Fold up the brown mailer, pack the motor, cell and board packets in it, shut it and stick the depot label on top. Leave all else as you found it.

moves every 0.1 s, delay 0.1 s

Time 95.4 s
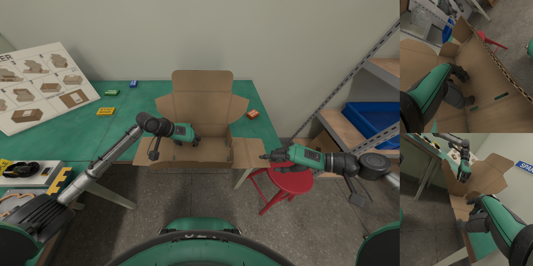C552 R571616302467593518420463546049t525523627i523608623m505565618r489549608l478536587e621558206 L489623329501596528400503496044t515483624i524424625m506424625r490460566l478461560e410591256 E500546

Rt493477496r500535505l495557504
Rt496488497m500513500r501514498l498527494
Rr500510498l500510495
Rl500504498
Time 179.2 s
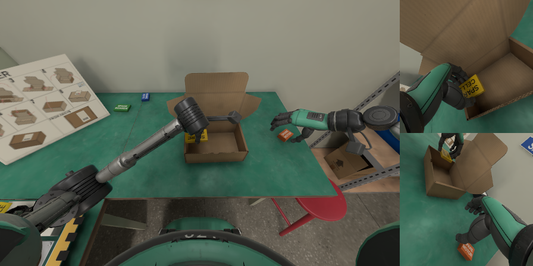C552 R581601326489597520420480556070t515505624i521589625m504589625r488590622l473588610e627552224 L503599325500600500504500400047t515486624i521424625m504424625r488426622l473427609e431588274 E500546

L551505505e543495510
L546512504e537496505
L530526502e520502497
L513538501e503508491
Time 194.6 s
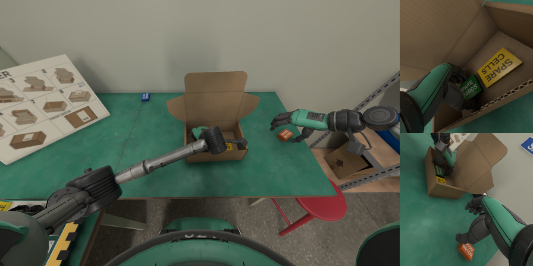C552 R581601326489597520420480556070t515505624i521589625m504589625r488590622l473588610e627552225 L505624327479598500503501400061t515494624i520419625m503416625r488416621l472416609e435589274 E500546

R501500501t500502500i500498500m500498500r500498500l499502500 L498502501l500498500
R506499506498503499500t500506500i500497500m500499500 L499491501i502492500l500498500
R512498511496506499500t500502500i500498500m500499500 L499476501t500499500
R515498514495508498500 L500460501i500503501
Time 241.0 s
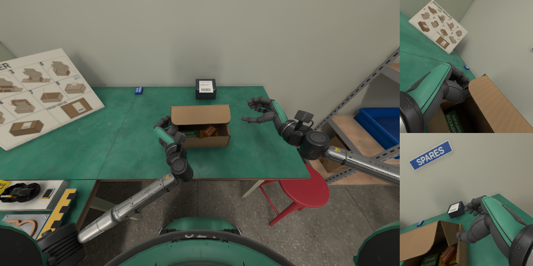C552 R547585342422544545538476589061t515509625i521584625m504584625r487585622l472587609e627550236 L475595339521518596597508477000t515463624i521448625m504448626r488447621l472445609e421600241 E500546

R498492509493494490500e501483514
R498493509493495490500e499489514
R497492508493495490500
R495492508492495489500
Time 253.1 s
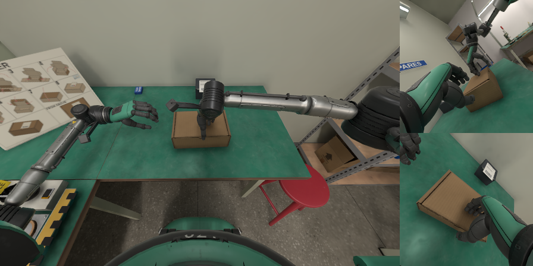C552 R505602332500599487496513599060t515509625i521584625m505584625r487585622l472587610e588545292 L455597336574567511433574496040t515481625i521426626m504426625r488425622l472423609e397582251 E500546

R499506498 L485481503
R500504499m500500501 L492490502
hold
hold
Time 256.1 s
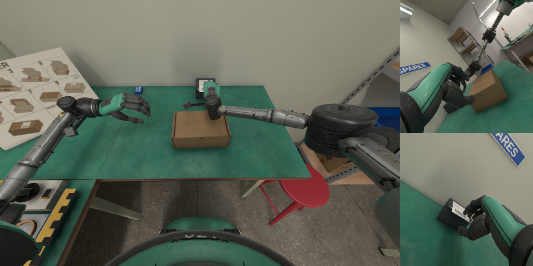C552 R512605395500575566500434575034t516522625i521571625m504572625r487572622l472574609e574557294 L450590337574567511433574496040t515481625i521426626m504426625r488425622l472423609e394579252 E500546

hold
hold
R500501506
R500502513
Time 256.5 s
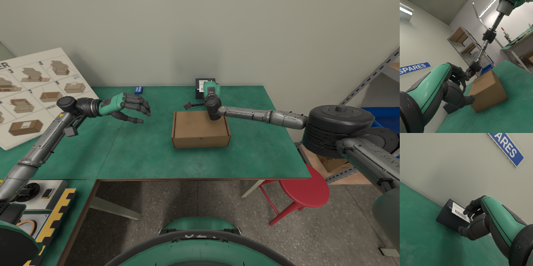C552 R511605396500574567500433574034t516522625i521571625m504572625r487572622l472574609e573557294 L450590337574567511433574496040t515481625i521426626m504426625r488425622l472423609e394579252 E500546

R500501516
R500501516
R500501516
R500502515
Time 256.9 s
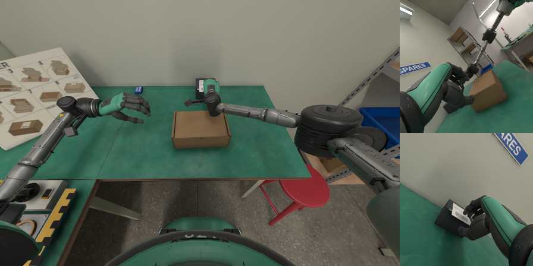C552 R512606402500574567500433574034t516522625i521571625m504572625r487572622l472574609e568558295 L450590337574567511433574496040t515481625i521426626m504426625r488425622l472423609e394579252 E500546

R500501509
hold
hold
hold
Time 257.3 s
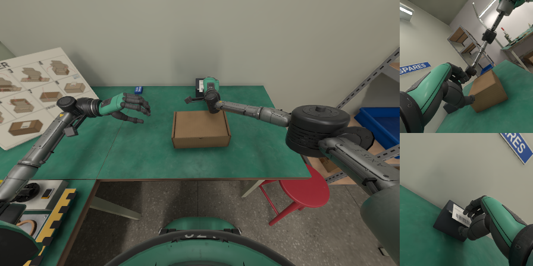C552 R511606406500574567500433574034t516522625i521571625m504572625r487572622l472574609e564558295 L450590337574567511433574496040t515481625i521426626m504426625r488425622l472423609e394579252 E500546

hold
hold
R501499500
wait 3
R500500499t499505500i500495500m500495500r500494500l500495500
hold
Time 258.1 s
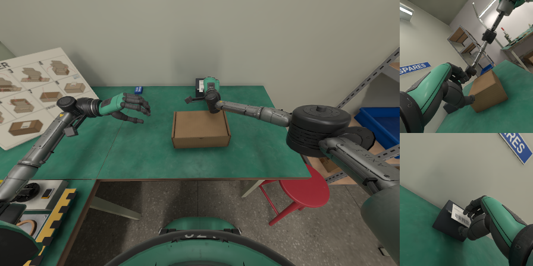C552 R512606406500574567500433574034t516522625i521571625m504572625r487572622l472574609e565558296 L450590337574567511433574496040t515481625i521426626m504426625r488425622l472423609e394579252 E500546

Rt500505500i500495500m500495500r500494500l500495500
Rt500505500i500495500m500495500r500494500l500495500
Rt500505500i500495500m500495500r500494500l500494500
Rt500505500i500495500m500495500r500494500l501494500
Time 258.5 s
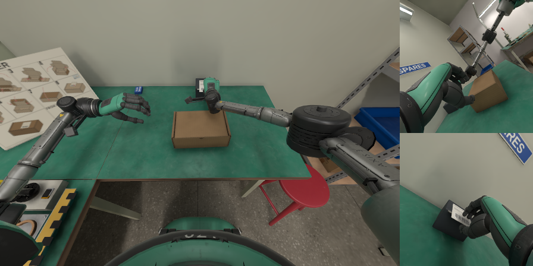C552 R512606406500574567500433574022t515528625i521565625m504566625r487565622l472567609e565558295 L450590337574567511433574496040t515481625i521426626m504426625r488425622l472423609e394579252 E500546

Rt500505500i500495500m500495500r500494500l501494500
Rt500505500i500495500m500495500r500494500l500494500
Rt500505500i500495500m500495500r500494500l500494500
Rt500505500i500495500m500494500r500494500l500494500
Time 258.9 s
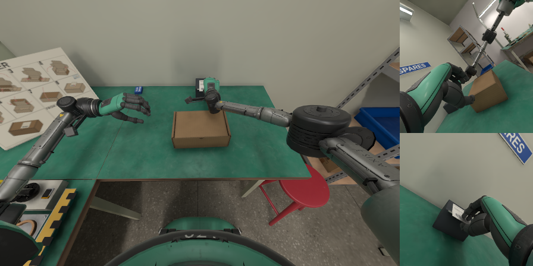C552 R512606406500574567500433574009t515534625i521559626m504559626r487557622l473559610e565558295 L450590337574567511433574496040t515481625i521426626m504426625r488425622l472423609e394579252 E500546

Rt500505500i500494500m500494500
Rt500505498i500497499m500498499r500497499l500496500
Rt502516494i499493497m501496497r501497498
Rt503526488i499489494m501493495r501496498
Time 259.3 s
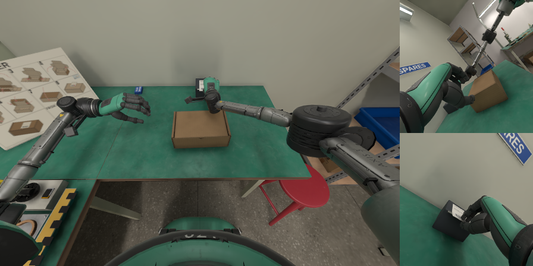C552 R512606406500574567500433574004t515536625i521555626m503556627r487552622l472553610e565558296 L450590337574567511433574496040t515481625i521426626m504426625r488425622l472423609e394579252 E500546

Rt503528487i499486494m501492496
Rt503524489i499485494m500491496r501495498
Ri499485493r501494497
Rr501493497
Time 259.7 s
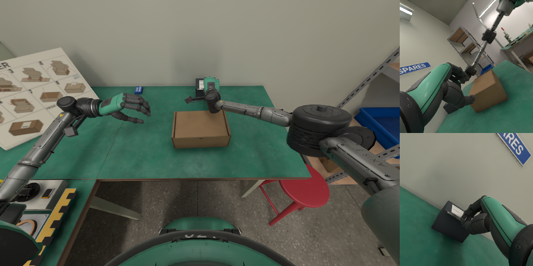C552 R512605407500574568500432574000t515542623i521555625m504556625r487553622l472552610e565558296 L450590337574567511433574496040t515481625i521426626m504426625r488425622l472423609e394579252 E500546

Rt503522490r501494497
hold
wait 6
R500497497498500500500
R500489495t503521490m501490495
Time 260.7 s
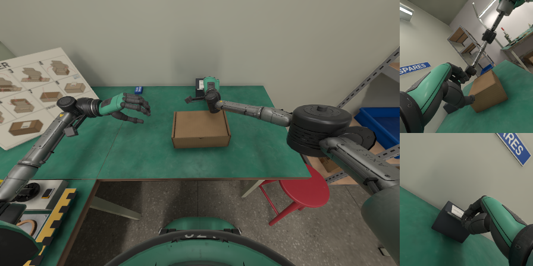C552 R512605407500574568500432574000t515542623i520554625m503556625r488553622l472552610e565558296 L450590337574567511433575496040t515481625i521426626m504426625r488425622l472423609e394579252 E500546

R499479491e514487502
R499472490t502520491i500483493e515483502
R495466489t502517492r500500501e513483502
R490463488e511483502
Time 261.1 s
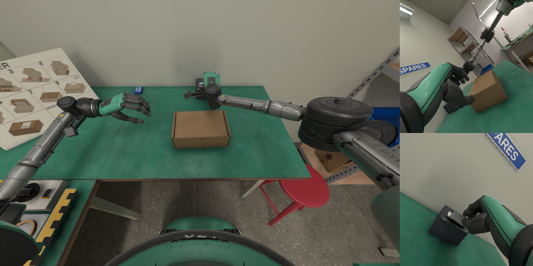C552 R511596403500574567500433574000t517545622i524554625m503554625r488548619l472552610e570554296 L450590337574567511433574496040t515481625i521426626m504426625r488425622l472423609e394579252 E500546

R487459488e508482503
R486462488t499518492i493487493m501491495r500499499e505483503
R492476492t498515494i493488495r500499499 L500499500
R497491497t498510496i495489495m501493496
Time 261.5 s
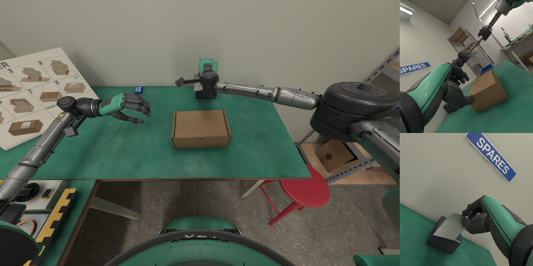C552 R506580398500574567500433574000t517545622i522553625m503554625r488548620l472552610e574546297 L450590337574567511433575496040t515481625i521426626m504426625r488425622l472423609e394579252 E500546

Rt500509497r500501501
hold
Rt501510496
Rt501512495m501494497
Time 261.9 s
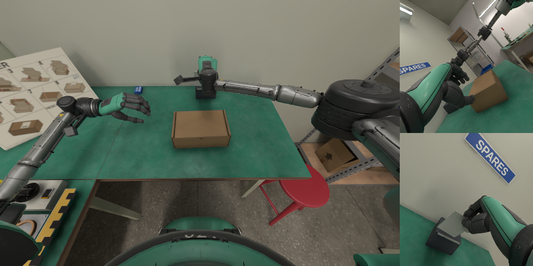C552 R506579398500575567500433575000t515543623i520554625m503553624r488549621l472552610e574545297 L450590337574567511433574496040t515481625i521426626m504426625r488425622l472423609e394579252 E500546

R501500488501500500500t501513494i500487494r500499500l500499500 L506500504500499501500t500494500i500506500m500505500r500505500l501505500
R502500469504499500500i500486494 L515500512499498503500
R503500456506499500500t502515494m501493497e525504491 L523499517498497505500t500494500i500507500m500505500r500505500l500505500
R504499452506499500500t502518493i500484493m501492497r500499499e524503490 L525499518498497505500t500495500i500507500m500505500r500505500l500505500
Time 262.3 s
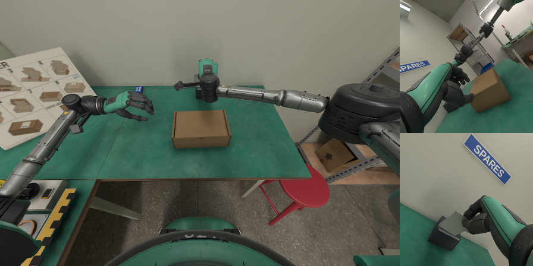C552 R506579389499572569499431572000t515543623i519553625m504554624r488548621l472551610e578546296 L454591341572569512431572494030t515476625i521431626m504430625r488430622l473428609e395579254 E500546

R503500452506498500500t502519491m501492496r500498499e522504490 L525500516498497505500t500495500i500506500m500505500r500505500l500505500
R503501452506498500500t502519492i501483492e520506490 L526502514498497504500t500495500i500507500m500505500r500505500l500505500
R503501452506499500500i503482492e517507490 L527504512499497504500t500495500i500507500m500505500r500505500l500505500
R503499452506499500500e514507491 L527506510499497503500t500495500i500507500m500505500r500505500l500505500
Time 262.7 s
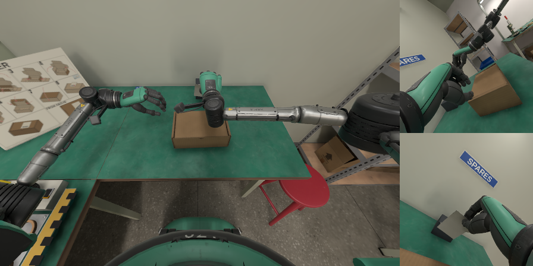C552 R507579368497565576498424565000t514544623i518554625m505553624r488546620l472551610e588548292 L465592347566574512427567489018t515470625i521439626m504436625r488436622l472433609e399579261 E500546

R503500452506499500500e512507492 L528507508499497503500t500495500i500507500m500505500r500505500l500505500
R503502453505499500500e509508492 L529508506499498503500t500495500i500507500m500505500r500505500l500505500
R502508462504499500500e505509493 L528507506499498503500t500495500m500505500r500505500l500505500
R501517475503499500500e500511496 L528508506499498502500t500494500m500505500r500505500l500506500
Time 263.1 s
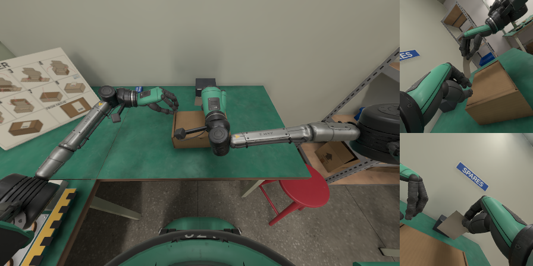C552 R508579349496559581497419559000t514544623i517554625m505553624r488546620l472551610e593551288 L477595351562578512424563485004t515464625i521447626m504443625r488442622l472440609e404581265 E500546

R500522486 L521507505t500494500m500505500r500505500l500506500
R500520491 L510503503500499501500t500498499i500502499m500501499r500505500
R500517492 L502499501t500491497i500506498m500503499
R500516492t502521491m500493497 Lt502482493i499511496m500504498
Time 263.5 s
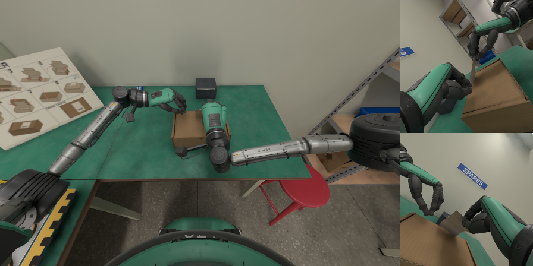C552 R508587342495557582497418557000t514543623i517553625m505553624r488546620l472551610e593556286 L485597352560579513423561483000t515460625i521449626m504447625r488448622l472446609e407581267 E500546

R501515492m500494497 Lt501489496i499506497m500503499
R501514493i503482491 Lt501497499i500503498m500499500
R501513494e496505500 L500500500
R500512494e496504500 Lt501498499i500503499
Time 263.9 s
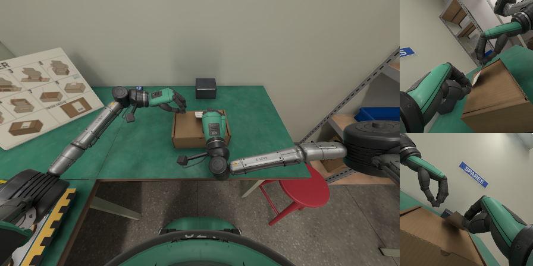C552 R508594339495557582497418557000t514543623i518553625m504552624r488546620l472551610e592560285 L485597352560579513423561483000t515457624i521448625m504448624r488449622l472447609e407581267 E500546

R500511494i501483492e497505499
R500510495e497505499
R500508496i500485493 L512502500
Ri498487494 L532506502
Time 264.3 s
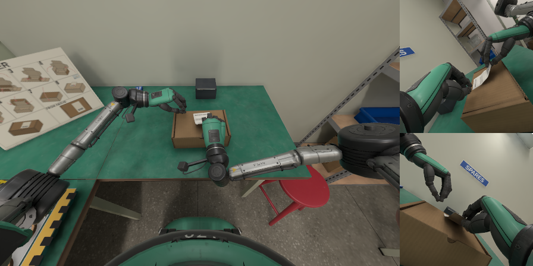C552 R508599337495557582496418557000t516542624i523552625m504553625r488546620l472551610e591562285 L485597352560579513423561483000t515458624i521448626m504448624r488449622l472447609e407581267 E500546

L543510503
L542513503
L533514502
R500500500 L520515500
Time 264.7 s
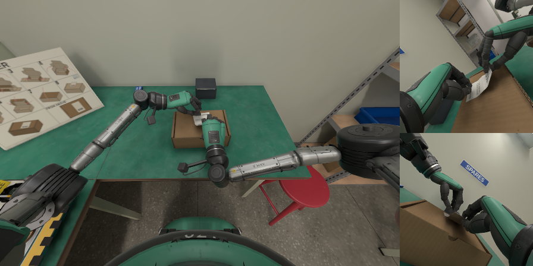C552 R508599337495557582497418557000t516543624i523552625m504553625r488546620l472551610e591562285 L502602353560579513423561483000t515458624i521448626m504448624r488449622l472447609e415583271 E500546

L509512499
L503507499
Lt501491496i499509497m500503499
Lt503482491i499514494m501506497
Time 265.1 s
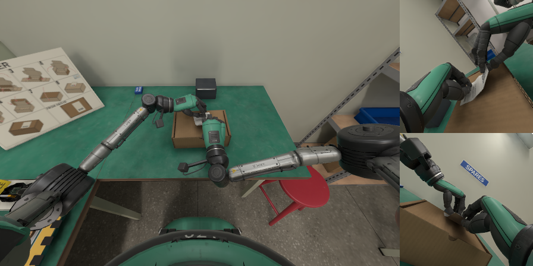C552 R508599337495557582496418557000t516543624i523552625m504553625r488546620l472551610e591562285 L506605353560579514423562483000t514455622i522447626m504447625r488449622l472447609e419585272 E500546

Lt503479489i498517493m501507497
R500499500 L500504500
L500504500t502489494i497509496m500504498
L499505500t501495498m500503499r500504500l500504500
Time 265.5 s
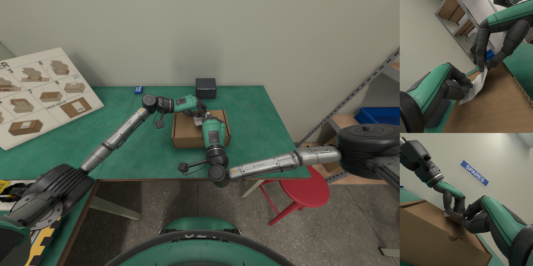C552 R508599337495557582496418557000t516543624i523552625m504554625r488546620l472551610e591562285 L506605353560579513423562483000t514451621i524450625m505448624r488449622l472447609e419585272 E500546

L499506500t501500500i497506498m500501500
L499507500t501502501i498506498
hold
Lt501501501i498508497r500502499
hold
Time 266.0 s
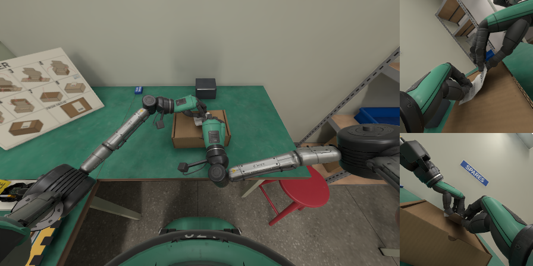C552 R508599337495557582496418557000t516543624i523552625m504554625r488546620l472551610e591562285 L506606353561578514423562484000t514452621i523448626m504447625r487452622l472451609e419585272 E500546

Li498505498r500498499l500498500
Rt501511496i498493497m500496498 Ll500496500
Rt501500500i500499500m500499500 L500508500i498509497r500501500l500501500
Rt500499500i500501500m500501500r500501500l500501500 L500509500r501500500
Rt500499500i501502500m500502500r500502500l500502500
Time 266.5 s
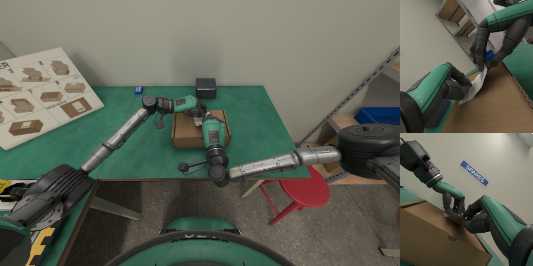C552 R508599337495557582496418557000t516541624i523553625m504554625r488546620l472551610e591562285 L506606353561578514423562484000t514451621i522447626m504446625r487451622l472449609e419585272 E500546

Rt500498500i500502500m500503500r500503500l500503500 Lr500501500
Rt500498500i500503500m500503500r500504500l500504500 Lr499500500
Rt500490500i500509500m500508500r500513501l500511500
Rt500485500i499511500m500509500l500515500
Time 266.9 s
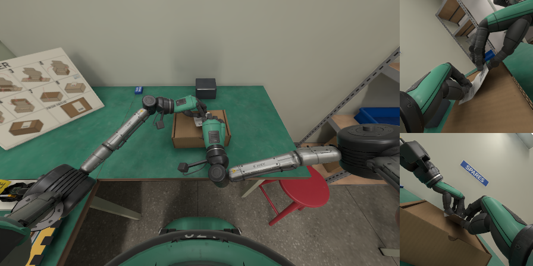C552 R508599337495557582496418557003t515539624i523555625m504557625r488550620l472555610e591562285 L506606353561578514424562484000t514451621i522448626m504446625r487452621l472451609e419585272 E500546

Rt500485499r500509501
Rt499489499r499508501
R500500500500500500500i499502500
Rt499497500m500501500
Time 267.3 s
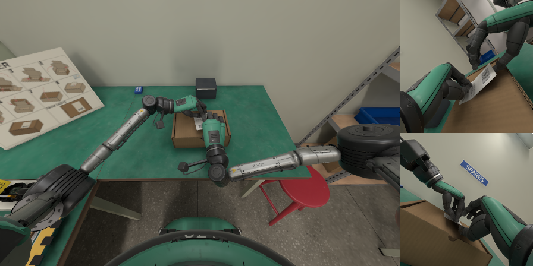C552 R508599337495557582496418557028t515523624i522566625m504566625r488564621l472568610e591562285 L506606353561578514424562484000t514451621i522448626m504446625r487452621l472451609e419585272 E500546

Rt499499500r500502500
Rt499501500
Rt499502500
Rt499503500
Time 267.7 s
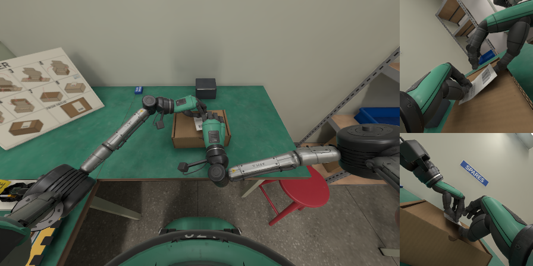C552 R508599337495557582496418557029t515522624i521566625m504566625r487567621l472569610e591562285 L506606353561578514424562484000t514451621i522448626m504446625r487452621l472451609e419585272 E500546

R501498497t500503501
R501496491t500503501
R501494484
R502494479t500502500
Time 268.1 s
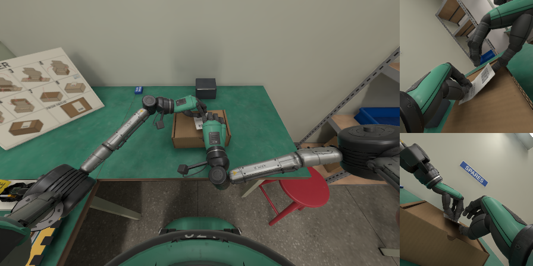C552 R508598334495557582496418557026t515526625i521566625m504566625r487567621l472569610e591562285 L506606353561578514424562484000t514451621i522448626m504446625r487452621l472451609e419585272 E500546

R514496481500498500500e515494493
R532497489500495500500e535481483
R546497499500493500500e550471471 L500510501
R553498506500492500500e554467460
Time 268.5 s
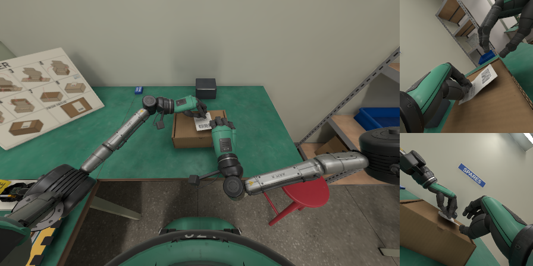C552 R517596327491557582494418557024t515527624i521566625m504566625r487567621l472569610e599559281 L506606353561578514424562484000t514451621i522448626m504446625r487452621l472451609e420585272 E500546

R554498512500491500500
R552496518499492500500e542475445
R550495522499492500500
R551495522500492500500
